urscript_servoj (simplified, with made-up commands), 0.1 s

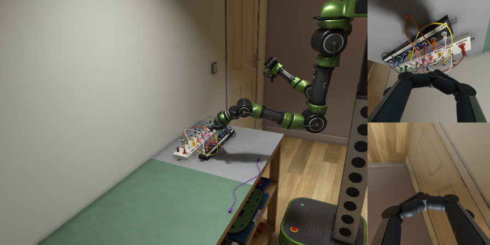R joints 15 7 113 -56 -102 -37, 533 -502 1064, 56 -65 -52, 83 48 28, 0, tips 0 -18 146, 12 -22 97, -12 20 146. L joints 26 -2 112 12 -50 -142, 580 355 974, 58 -36 -73, 61 79 10, 0, tips 0 17 146, 12 21 97, -12 -20 147. Torso joints 685. Base. Camera -47 1650 1624, 50 -78 -39, -86 -51 -7
right: servoj([0.2592, 0.1262, 1.9786, -0.9712, -1.7780, -0.6524])
right: rq_move(255)
right: set_thumb([0.000, -0.018, 0.146])
right: set_index([0.012, -0.022, 0.097])
right: set_middle([-0.012, 0.020, 0.146])
left: servoj([0.4559, -0.0320, 1.9475, 0.2122, -0.8772, -2.4796])
left: rq_move(255)
left: set_thumb([0.000, 0.017, 0.146])
left: set_index([0.012, 0.021, 0.097])
left: set_middle([-0.012, -0.020, 0.147])
set_torso([0.685])
set_base([0.000, 0.000, 0.0000])

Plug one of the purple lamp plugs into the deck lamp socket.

right: rq_move(254)
right: set_index([0.012, -0.021, 0.097])
right: set_middle([-0.012, 0.020, 0.147])
left: servoj([0.5532, -0.0685, 1.9523, 0.2901, -0.8694, -2.3632])
left: set_index([0.012, 0.021, 0.098])
set_base([0.000, 0.000, -0.0003])
